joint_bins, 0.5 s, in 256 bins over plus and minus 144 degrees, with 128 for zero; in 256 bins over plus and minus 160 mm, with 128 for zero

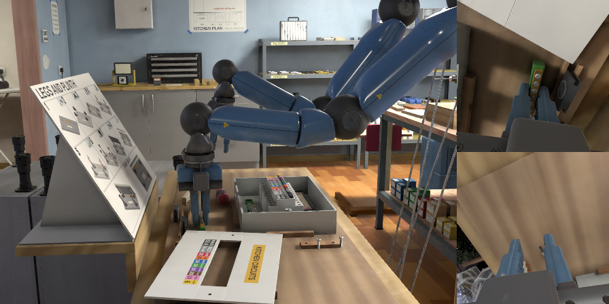R joints -1 29 90 0 -114 103, 606 -205 114, 9 0 -100, -98 20 -9, 29. L joints -1 40 57 0 -97 97, 662 208 36, 0 0 -100, 99 12 0, 12. Torso joints 706. Base. Camera 645 1301 414, -4 -98 -20, -100 5 -1

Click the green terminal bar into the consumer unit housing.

128 128 128 128 128 128 78 126 125 140 128 120 129 0 128 128 128 128
